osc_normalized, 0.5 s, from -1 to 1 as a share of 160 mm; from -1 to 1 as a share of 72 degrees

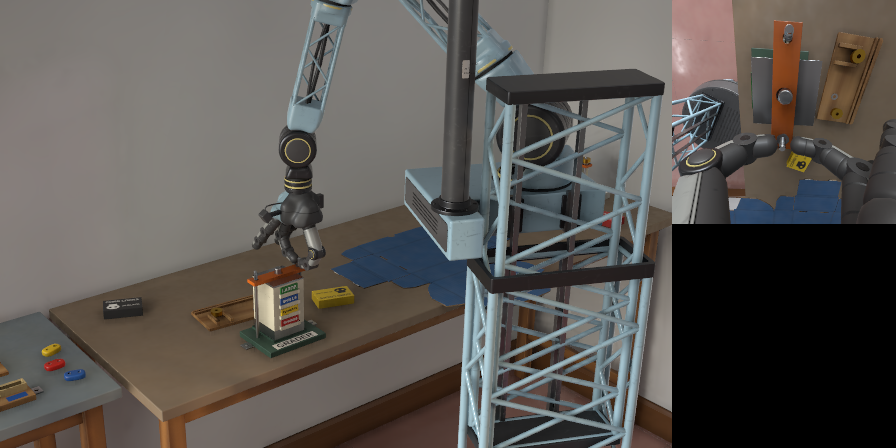R 280 441 160, 0 1 -100, 90 43 1, 15, tips 0 -20 158, 30 124 158, 0 18 160, -30 121 160. Base. Camera -1707 788 1078, 90 -20 -38, -21 -98 0

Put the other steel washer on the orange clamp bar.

[-0.001, -0.005, 0.161, 0.000, 0.000, 0.000, 0.80, 0.000, 0.000, 0.000, 0.000, 0.000, 0.000, 0.000, 0.000, 0.000, 0.000, 0.000, 0.000, 0.000, 0.000, 0.000]
